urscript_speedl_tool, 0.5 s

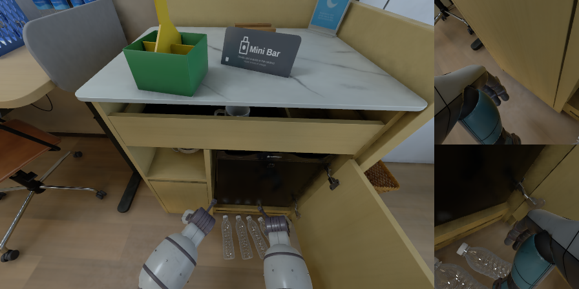R 306 965 239, -16 98 -8, 89 18 42, 72, tips 21 12 153, 30 104 155, 6 104 154. L -96 915 256, 26 96 -2, 89 -25 -39, 72, tips 21 -12 153, 30 -104 154, 6 -104 155. Base. Head 3 49. Camera 1100, 0 75 66, 100 0 0

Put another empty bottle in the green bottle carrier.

speedl(in_tool([0.005, 0.009, 0.038, -0.01, 0.01, -0.02]), a=5) # right
rq_move(100) # right
set_thumb([0.000, 0.000, 0.000]) # right
set_index([0.000, 0.000, 0.000]) # right
set_middle([0.000, 0.000, 0.000]) # right
speedl(in_tool([0.001, 0.000, 0.000, 0.00, 0.00, 0.00]), a=5) # left
rq_move(100) # left
set_thumb([0.000, 0.000, 0.000]) # left
set_index([0.000, 0.000, 0.000]) # left
set_middle([0.000, 0.000, 0.000]) # left
set_base([0.000, 0.000, 0.000])
set_head([0.00, 0.00])
